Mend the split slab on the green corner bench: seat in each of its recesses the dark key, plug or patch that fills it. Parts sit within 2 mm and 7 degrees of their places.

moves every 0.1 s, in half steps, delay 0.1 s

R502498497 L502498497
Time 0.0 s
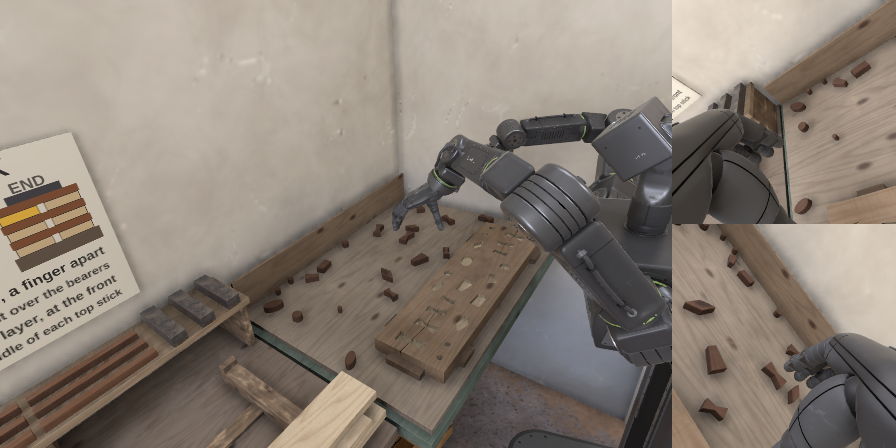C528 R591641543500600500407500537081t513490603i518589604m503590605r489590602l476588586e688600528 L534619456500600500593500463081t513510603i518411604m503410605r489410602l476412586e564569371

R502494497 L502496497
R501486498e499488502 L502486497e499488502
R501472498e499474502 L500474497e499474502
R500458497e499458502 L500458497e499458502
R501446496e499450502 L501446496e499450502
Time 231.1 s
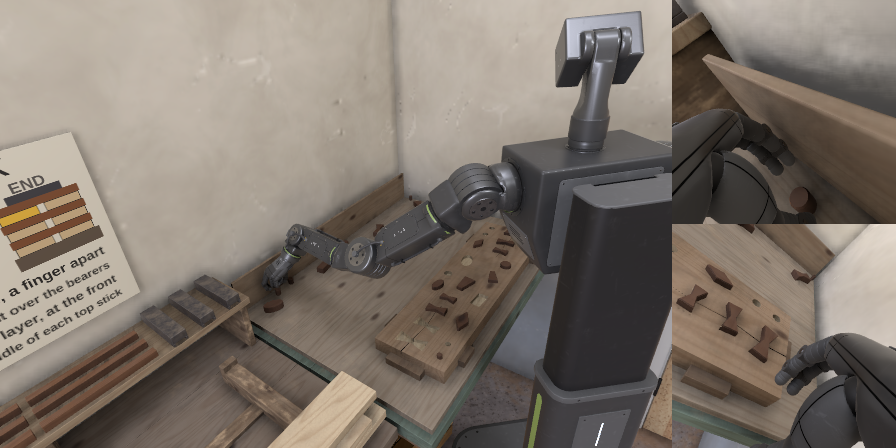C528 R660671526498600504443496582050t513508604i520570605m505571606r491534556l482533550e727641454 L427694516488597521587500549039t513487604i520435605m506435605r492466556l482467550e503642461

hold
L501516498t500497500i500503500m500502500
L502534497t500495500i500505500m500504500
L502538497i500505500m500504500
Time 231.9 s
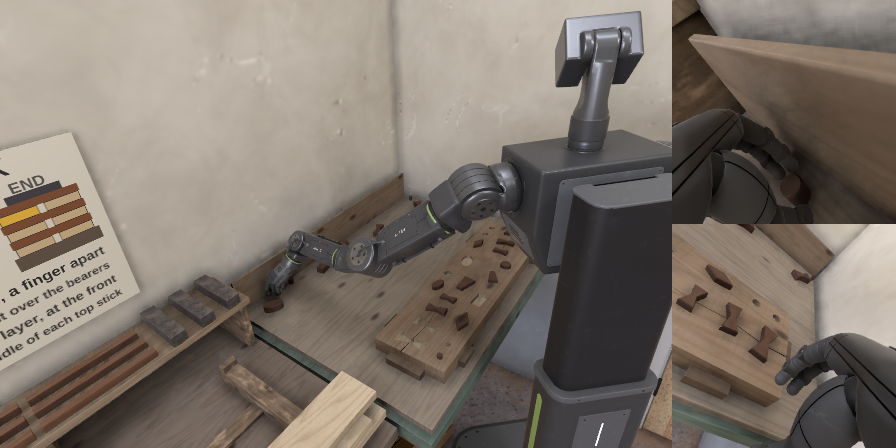C528 R660671527498600504443496582050t513508604i520570605m505571606r491534556l482533550e727641454 L427700515488597521587500549028t513481604i520441605m506440605r492466556l482467550e504642463

Lt500497500i500506500m500504500
Lt500497500i500506500m500504500
Lt500496500i500506500m500504500
Lt500496500i500506499m500504500
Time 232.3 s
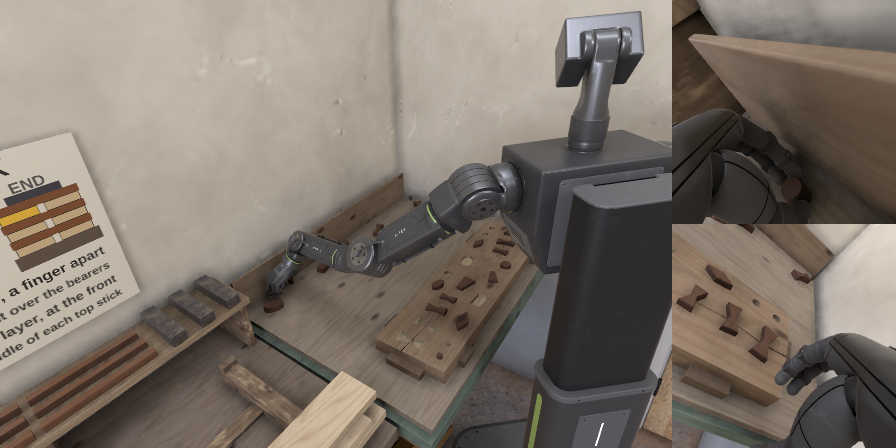C528 R660671526498600504443496582050t513508604i520570605m505571606r491534556l482533550e727641454 L427700515488597521587500549019t513478604i520448606m506445605r492466556l482467550e504642463

Lt500501500i500501499m500504500
Lm500504500
Lm500504500
L507480500501502498500t500498500m499500500
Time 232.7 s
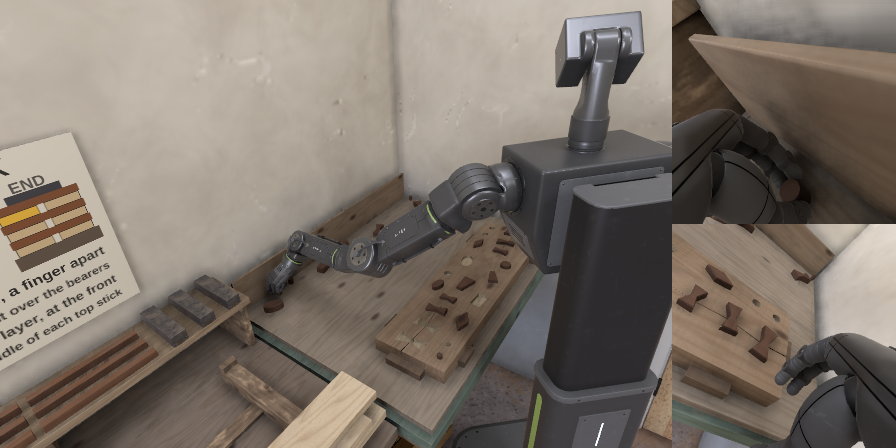C528 R660671526498600504443496582050t513508604i520570605m505571606r491534556l482533550e727641454 L427700515488597521587500549016t513478605i520450605m506449605r492466556l482467550e504642463

L516448502501508498500t500492499i500502500m499501500r500500499l500500499
L540426509500516500500t501489497i499504499m499502498r500500497l500500498
L576424517500528500500t500492498i499503499l501500498e495514428
L607438525500536500500t500493498i499504499m500504498l501500498e500516424
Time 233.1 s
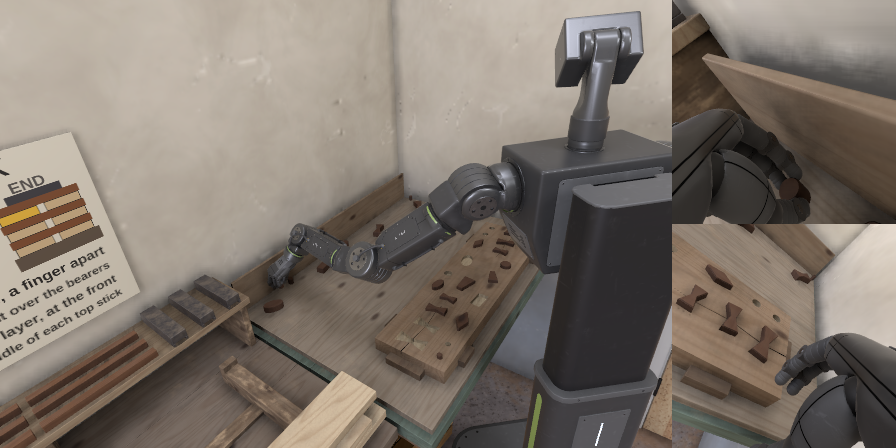C528 R660671527498600504443496582050t513508604i520570605m505571606r491534556l482533550e727641454 L431692516489597522589500545013t513475604i520450605m505449605r492466554l482467549e503643458

L627456532500542500500t500492498i499505498m500505498r500500498l501499498e485492421
L636476533498546499500t501491498r500500498e474472430
L640492534500546497500t501490497i499506498m500506498r500500498l500500498e472466443
L642500532500546497500m500505498r500500498l500500498e481476462
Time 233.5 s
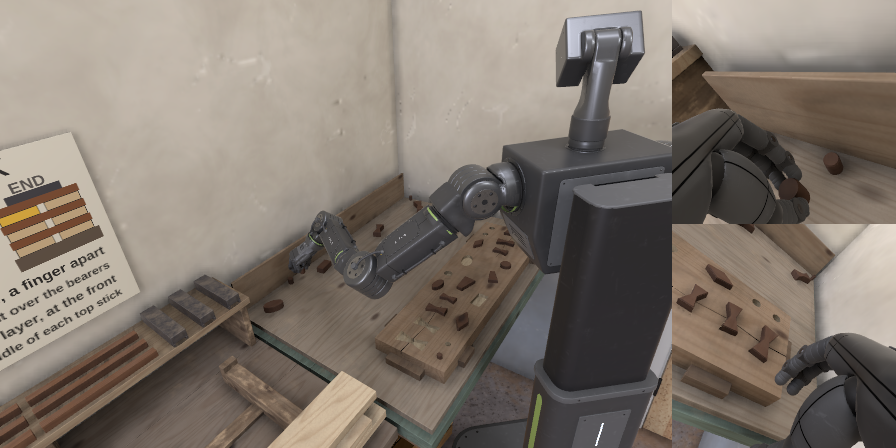C528 R660671526498600504443496582050t513508604i520570605m505571606r491534556l482533550e727641454 L448685521493597524597501526012t512475604i519451605m505450605r492466552l483466547e501643445

L640500534500546497500r500500498e490486476
L640500534500546497500r500500498l500500498e494492488
L639498536500548497500e497496498
L639500536500548497500e500500507
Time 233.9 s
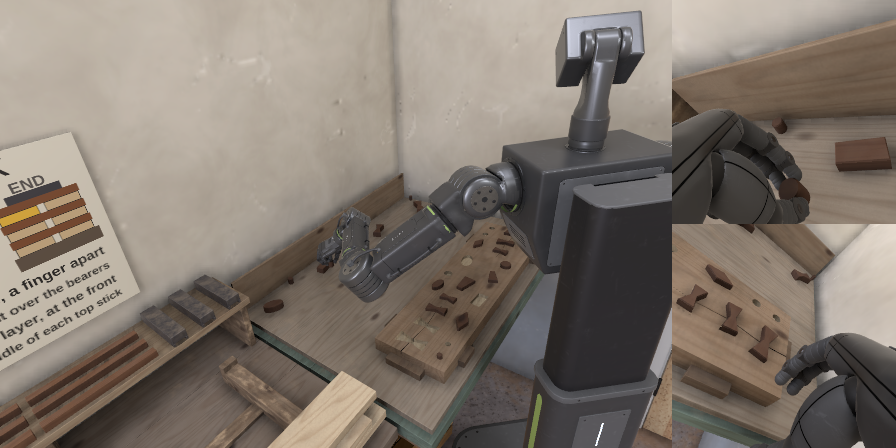C528 R660671526498600504443496582050t513508604i520570605m505571606r491534556l482533550e727641454 L475685528500597524600501496012t512475604i519451605m505450605r492466549l482467545e499640440

L639500536500548497500r500499499l500499499e501504516
L639500536501546498500e503504524
L641500537501546498500e505506531
L641498537501546498500e508508540
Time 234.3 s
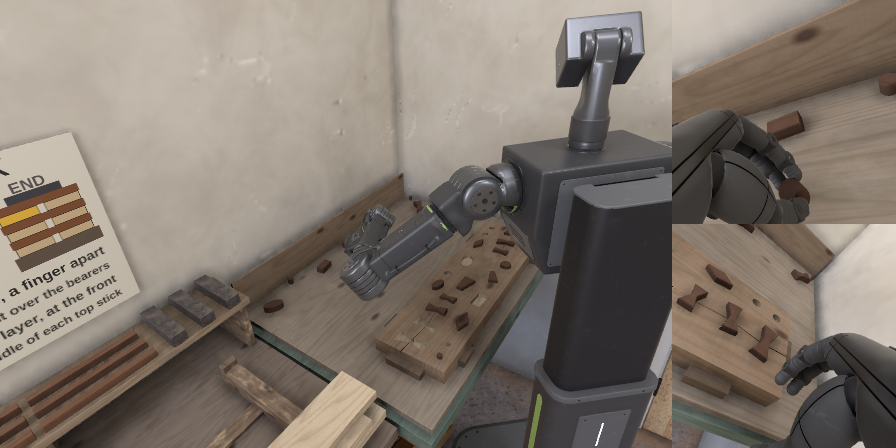C528 R660671526498600504443496582050t513508604i520570605m505571606r491534556l482533550e727641454 L499685534507597523595500470012t512475604i519451605m505450605r492466548l482466544e499641442

L641498537500546497500t500490497r500499499l500499499e512512545
L639498536500546497500e516516550
L638498537500546497500e523520553
L638498537501548498500e531526556
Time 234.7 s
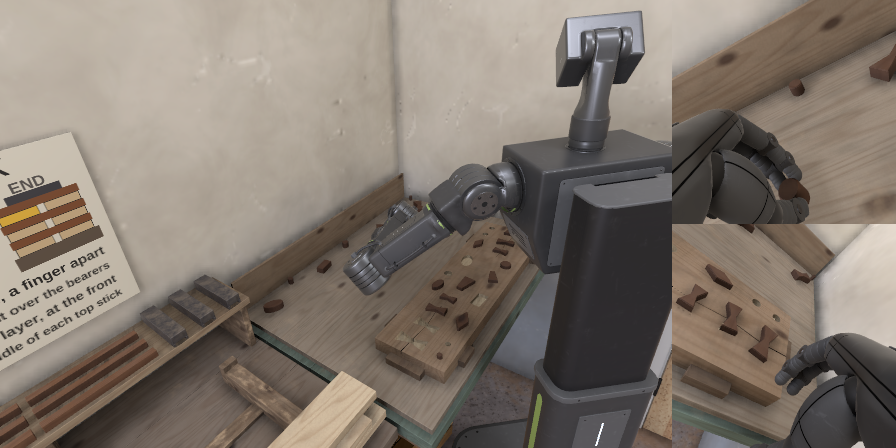C528 R660671526498600504443496582050t513508604i520570605m505571606r491534556l482533550e727641454 L522685540513597520584500446012t512475604i519451605m505450605r492465547l482465543e501643449

L638498537501548498500e540532558
L641498537501548498500e549534559
L641498537500546500500e553532563
L640498538500546500500
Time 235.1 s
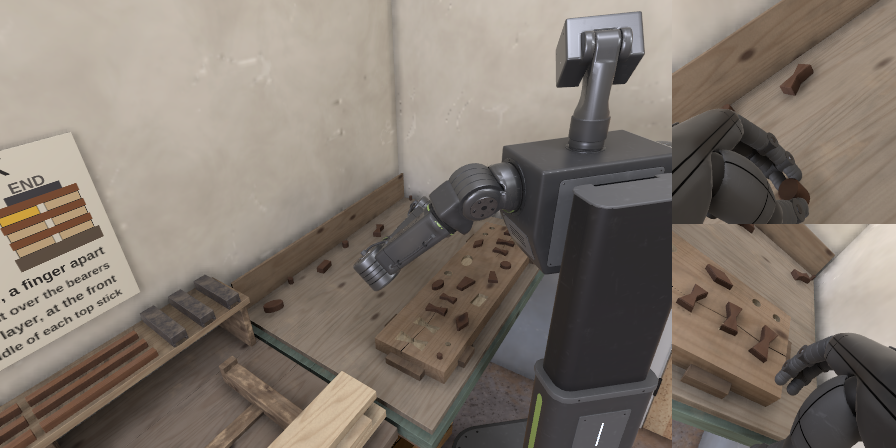C528 R660671527498600504443496582050t513508604i520570605m505571606r491534556l482533550e727641454 L546685546518597515566499425012t512475604i519451605m505450605r492465547l482465543e507648459

L638500537500546500500
L638498537501546498500
L638498537501546498500
L638498537501546498500
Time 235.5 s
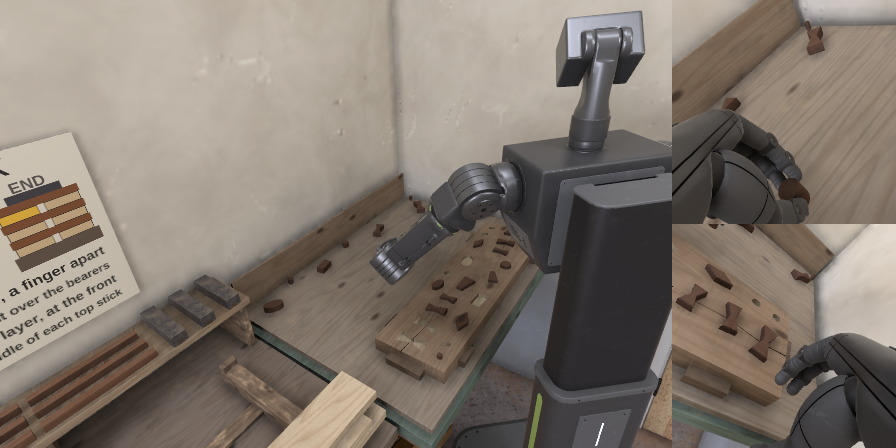C528 R660671527498600504443496582050t513508604i520570605m505571606r491534556l482533550e727641454 L569685552521597510544499410012t512475604i519451605m505450605r492465547l482465543e518652470

L639498536501546498500e570504570
L636500536500546500500e570496570
L635502535500546500500
L622506533500540500500
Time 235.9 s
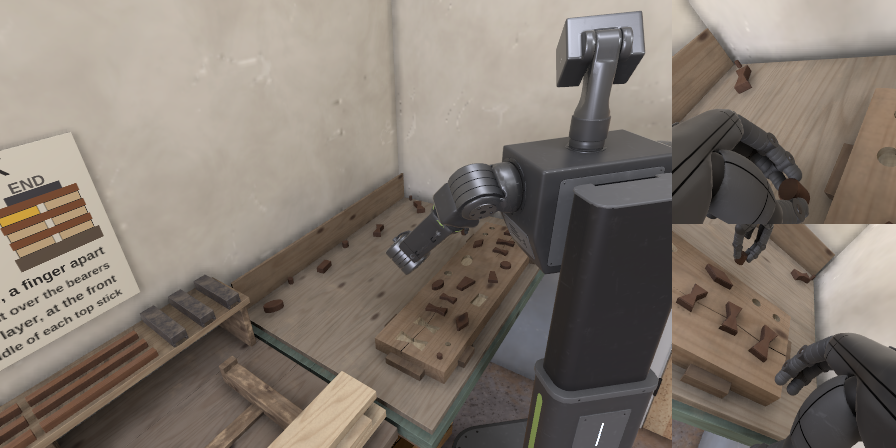C528 R660671527498600504443495582050t513508604i520570605m505571606r491534556l482533550e727641454 L593685559523597503519499402012t512475604i519451605m505450605r492465547l482465543e530654481

L602510526501534498500
L569510517501522498500
L536506508501512498500
hold
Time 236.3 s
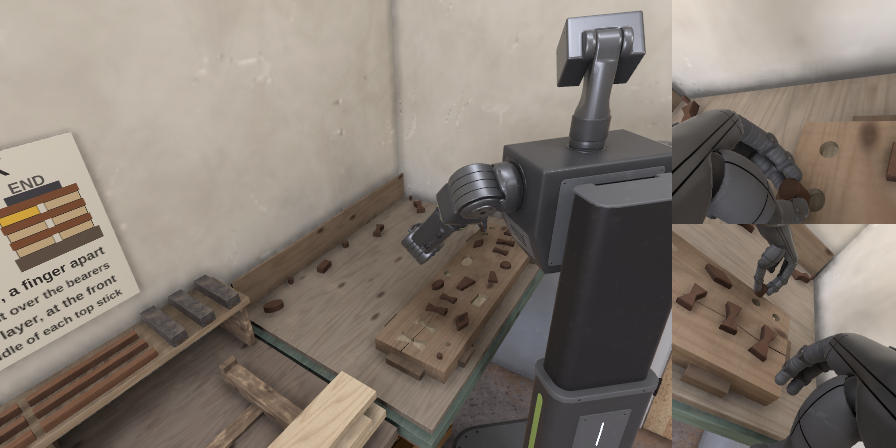C528 R660671527498600504443495582050t513508604i520570605m505571606r491534556l482533550e727641454 L608687563523597499502499400012t512475604i519451605m505450605r492465547l482465543e541653489

hold
hold
hold
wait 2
L497500498
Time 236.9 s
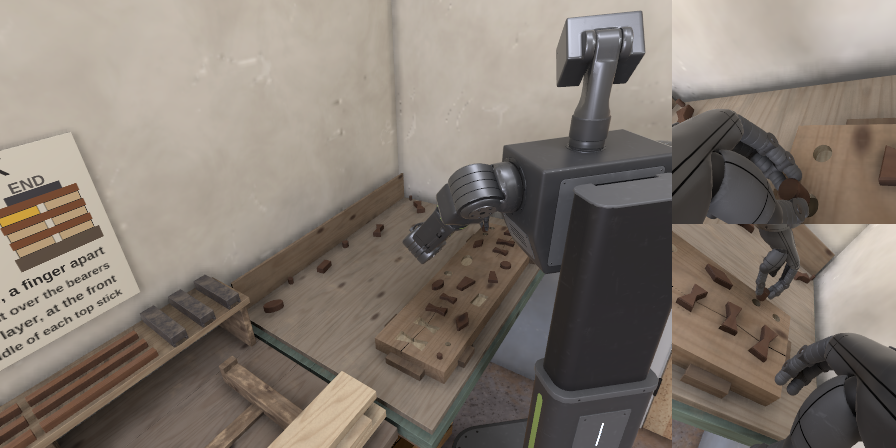C528 R660671527498600504443495582050t513508604i520570605m505571606r491534556l482533550e727641454 L610687563524597499500499400012t512475604i519451605m505450605r492465547l482465543e543653490

L494500498
hold
hold
hold
L503502495505500503500
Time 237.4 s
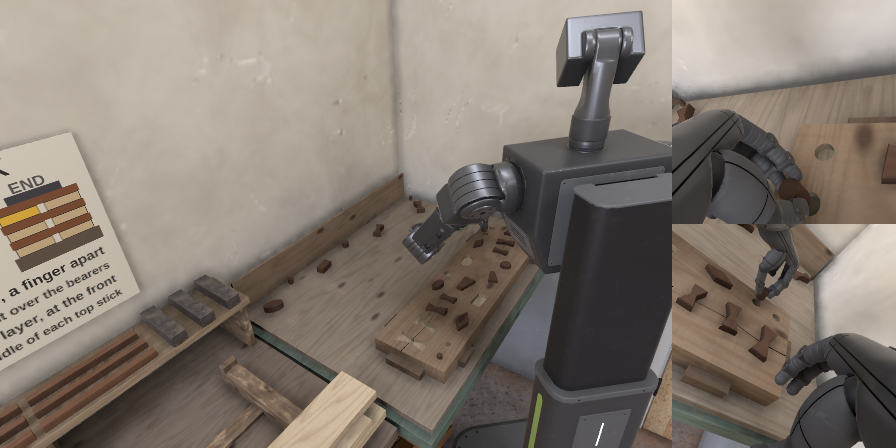C528 R660671527498600504443495582050t513508604i520570605m505571606r491534556l482533550e727641454 L610687563524597499500499400012t512475604i519451605m505450605r492465547l482465543e542653490

L509506491510500507500
L509508491
L505510493
L501510496
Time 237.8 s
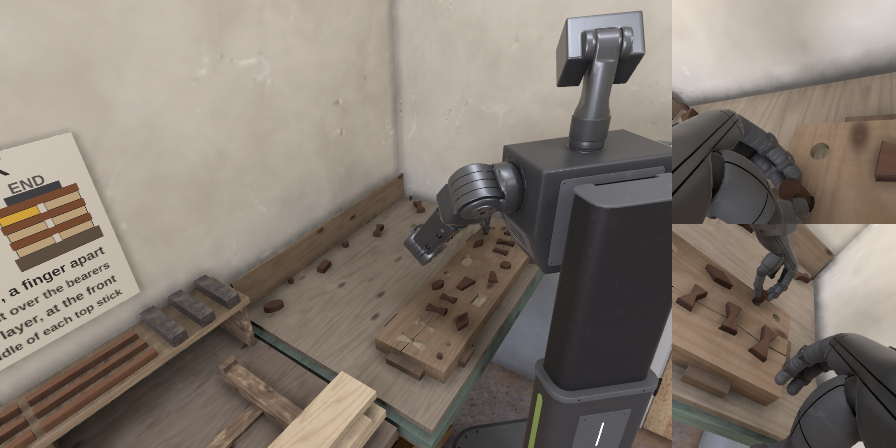C528 R660671527498600504443495582050t513508604i520570605m505571606r491534556l482533550e727641454 L611688563521598503500503400012t512475604i519451605m505450605r492465547l482465543e543653489

L498510499502500501500
L498508496
L498506496
L497504498
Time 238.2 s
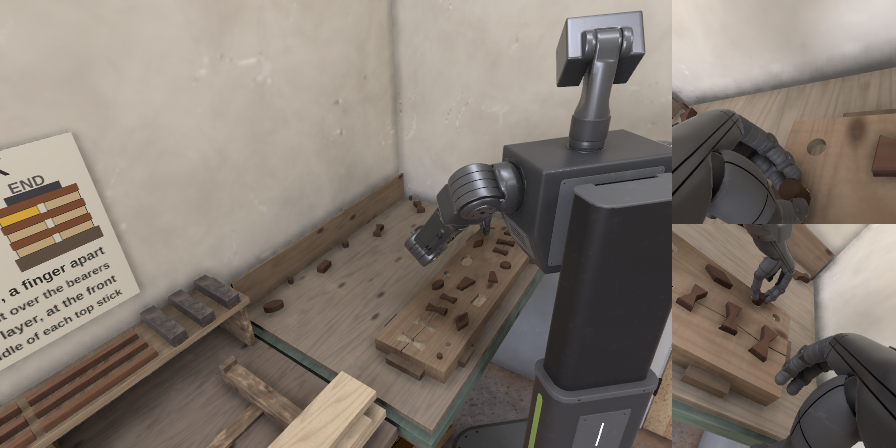C528 R660671527498600504443495582050t513508604i520570605m505571606r491534556l482533550e727641454 L611690562520598504500504400012t512475604i519451605m505450605r492465547l482465543e544654488

L496504499
L497506500
L502506501
L500506500
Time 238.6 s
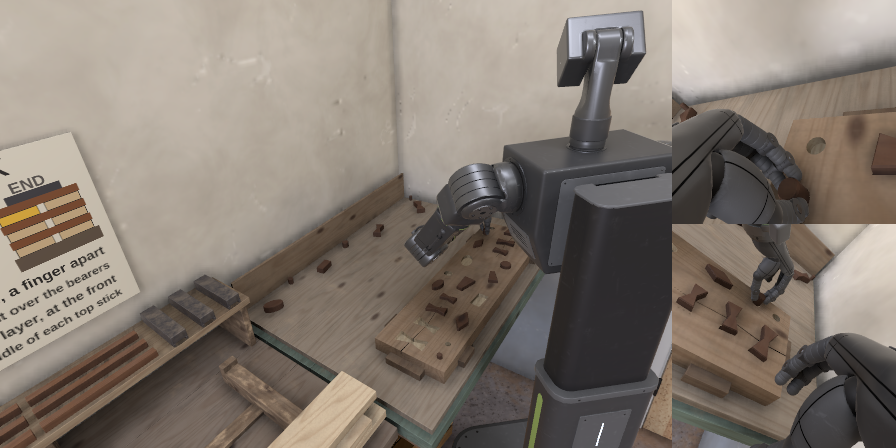C528 R660671526498600504443495582050t513508604i520570605m505571606r491534556l482533550e727641454 L611691562520598504500504400012t512475604i519452605m505450605r492465547l482465543e543654488

hold
L497504498
hold
R498498499
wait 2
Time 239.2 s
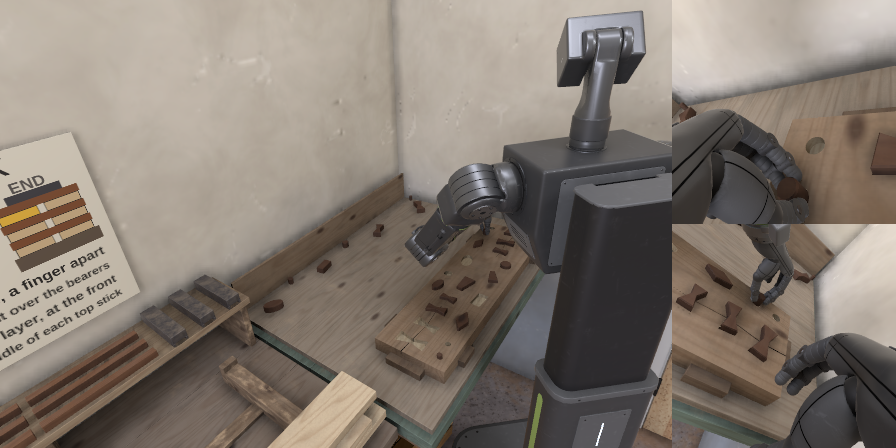C528 R660671527498600504443495582050t513508604i520570605m505571606r491534556l482533550e727641454 L611691563520598504500504400012t512475604i519452605m505450604r492465547l482465543e544654488

L500502497t500495499i500503499m500503499
L500500497t499500500i500501500m500501500
L500498497t500501500i500499500m500499500
Lt500502500i500498500m500498500
L498492496t500502500i500497500m500498500
L497484498t500503500i500497500m500497500
L497470500t500508500i500488500m500489500r500501503l500501503
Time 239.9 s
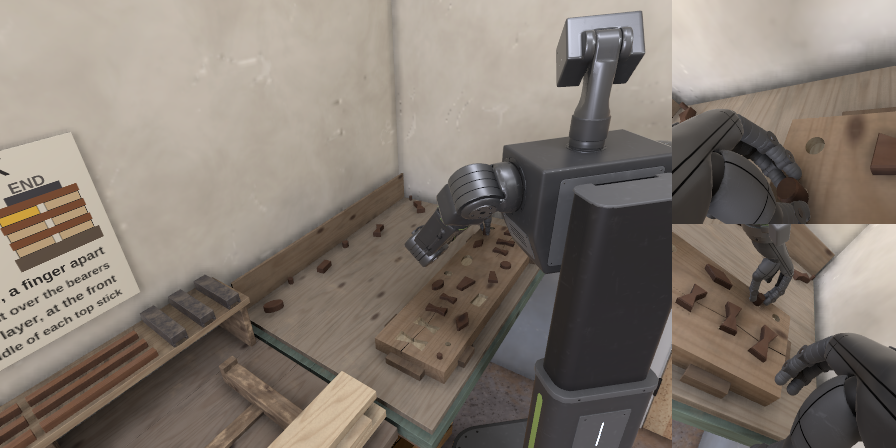C528 R660671527498600504443495582050t513508604i520570605m505571606r491534556l482533550e727641454 L611690562520598504500504400017t512478604i520449605m505447605r492465547l482465543e544654488

L498462503t501514500i500483500m500485500e494486518
L498468516502500511500t501513500i500483500m500485500r500502504l501502505
L499482529504500522500t501508500r500501505l500500503
L499494539505500531500
